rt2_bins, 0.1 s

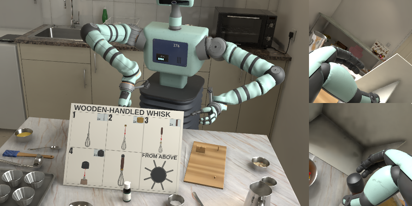R 547 -51 947, -1 0 -100, 100 2 -1, 46, tips 13 10 104, 18 69 105, 3 68 105. L 498 249 993, 71 -71 -5, -71 -71 -5, 50, tips 13 -8 104, 18 -71 105, 4 -71 105. Base. Camera 1654 442 1582, -86 -28 -42, -33 94 5

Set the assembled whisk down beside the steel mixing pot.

0 128 128 132 128 128 128 112 128 128 128 128 128 128 128 128 128 128 128 128 128 128 128 96 128 128 128 128 128 128 128 128 128 128 128 128
